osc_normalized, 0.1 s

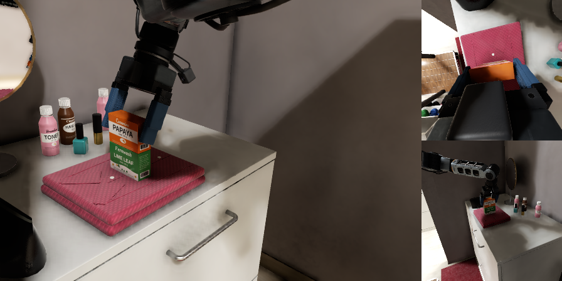R 908 72 907, 0 43 -90, 100 1 0, 94. Camera 434 451 1139, 56 -74 -38, -78 -63 6

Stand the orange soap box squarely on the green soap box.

[0.002, -0.005, 0.032, 0.000, 0.000, 0.000, -1.00]
